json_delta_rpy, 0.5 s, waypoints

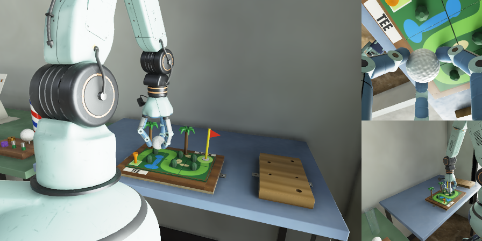R 242 -132 113, 0 -1 -100, 26 -97 1, 38, tips 0 -25 147, 24 14 147, -24 14 146. Base. Camera -491 -199 410, 96 0 -29, 1 -100 4

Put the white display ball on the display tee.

{"arm": {"position": {"x": 22.1, "y": 75.5, "z": -18.5}, "rotation": {"roll": 0.6, "pitch": 0.3, "yaw": 0.0}, "grip": 0.16, "thumb": {"thumb_x": 0.0, "thumb_y": 9.8, "thumb_z": -3.7}, "index": {"index_x": -11.2, "index_y": -8.5, "index_z": -5.0}, "middle": {"middle_x": 10.7, "middle_y": -6.8, "middle_z": -3.9}}, "base": {"forward": -0.1, "left": -0.2, "turn_left": 0.0}}
